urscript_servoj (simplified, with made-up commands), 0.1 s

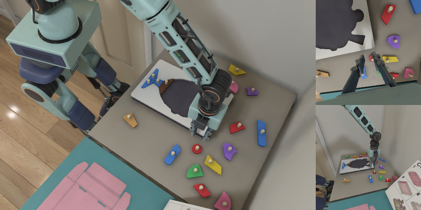R joints 21 54 9 84 -10 44 93, 580 -151 817, 0 1 -100, 98 -21 -1, 30. Torso joints 369. Base. Camera 563 -558 1634, -16 49 -86, 95 31 0
servoj([0.3711, 0.9382, 0.1539, 1.4632, -0.1731, 0.7602, 1.6246])
rq_move(200)
set_torso([0.369])
set_base([0.000, 0.000, 0.0000])

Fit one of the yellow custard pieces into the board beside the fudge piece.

servoj([0.4002, 1.0382, 0.1476, 1.2489, -0.1642, 0.8604, 1.6169])
